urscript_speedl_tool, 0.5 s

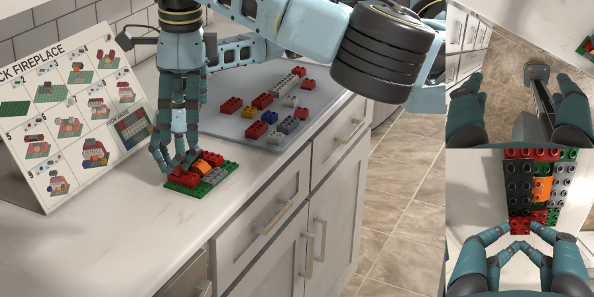R -119 759 1306, -9 98 -16, 85 -1 -53, 25, tips 18 -20 130, 19 21 131, -19 5 131, -19 -4 131. L -61 452 923, 0 100 0, 8 0 100, 112, tips 19 66 131, 19 -66 131, -19 -66 131, -19 66 131. Base. Camera 1726, -1 48 88, 100 1 0

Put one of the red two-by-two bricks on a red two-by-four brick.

speedl(in_tool([0.004, -0.005, 0.000, 0.00, 0.00, 0.00]), a=5) # right
rq_move(233) # right
set_thumb([0.000, 0.000, 0.000]) # right
set_index([0.000, 0.000, 0.000]) # right
set_middle([0.000, 0.000, 0.000]) # right
set_ring([0.000, 0.000, 0.000]) # right
speedl(in_tool([0.000, 0.000, 0.000, 0.00, 0.00, 0.00]), a=5) # left
rq_move(0) # left
set_thumb([0.000, 0.000, 0.000]) # left
set_index([0.000, 0.000, 0.000]) # left
set_middle([0.000, 0.000, 0.000]) # left
set_ring([0.000, 0.000, 0.000]) # left
set_base([0.000, 0.000, 0.000])
